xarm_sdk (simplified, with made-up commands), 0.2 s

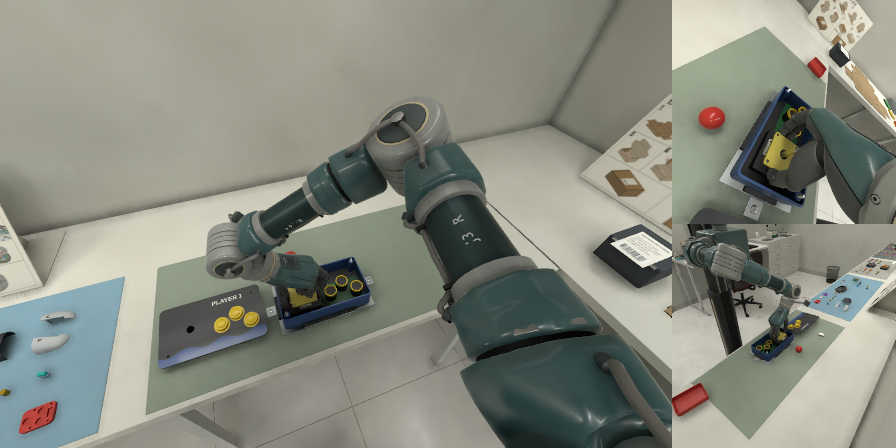R 479 -74 47, 0 -1 -100, -1 -100 1, 53, tips 16 14 124, 23 81 125, 6 81 125, -10 42 57, -21 42 52. Base. Head -20 46. Camera 130 -30 608, 65 -24 -72, -34 -94 0
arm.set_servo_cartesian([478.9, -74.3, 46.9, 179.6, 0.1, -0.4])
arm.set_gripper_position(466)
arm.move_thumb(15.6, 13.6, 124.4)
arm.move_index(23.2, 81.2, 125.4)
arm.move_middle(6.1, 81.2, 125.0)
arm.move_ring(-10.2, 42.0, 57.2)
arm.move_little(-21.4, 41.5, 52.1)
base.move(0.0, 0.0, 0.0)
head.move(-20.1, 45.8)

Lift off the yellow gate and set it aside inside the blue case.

arm.set_servo_cartesian([479.1, -74.5, 59.8, 179.6, 0.1, -0.4])
arm.set_gripper_position(329)
arm.move_thumb(15.6, 24.6, 123.4)
arm.move_index(23.3, 76.4, 125.4)
arm.move_middle(6.1, 75.7, 124.6)
arm.move_ring(-10.4, 42.0, 57.3)
arm.move_little(-20.9, 41.5, 52.3)
